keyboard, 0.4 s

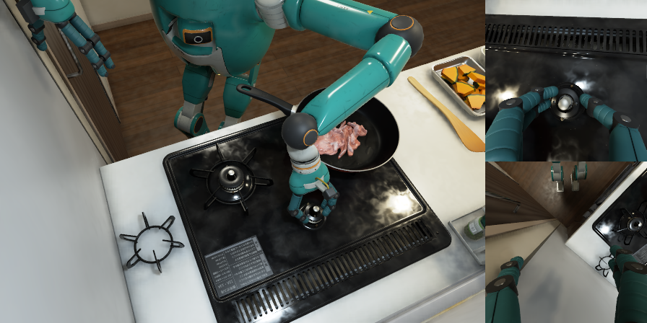R -314 461 507, 0 100 0, 93 0 -38, 126, tips 0 -75 146, 12 74 147, -12 74 147. L 194 734 298, 28 89 -36, -89 10 -45, 37, tips 0 29 146, 12 -20 144, -12 -31 147. Camera 779, 3 86 51, 100 -3 0

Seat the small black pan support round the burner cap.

L> a1 r24 e4 z14 thumb 0 5 0 index 0 -11 2 middle 0 -2 0
